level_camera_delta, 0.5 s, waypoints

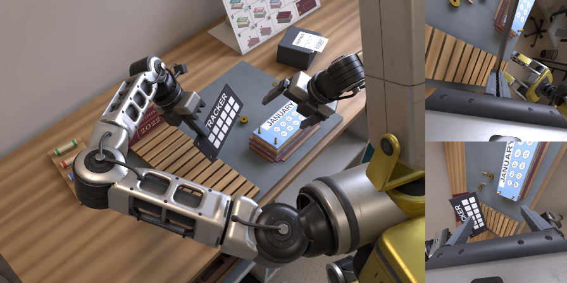R 142 744 703, -47 83 30, 81 54 -23, 103. L -59 771 673, 50 86 -6, 74 -47 -48, 3. Base. Camera 956, -3 77 64, 100 5 0

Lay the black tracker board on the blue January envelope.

R400512509516483516500 L548484514492483466497 B500500500
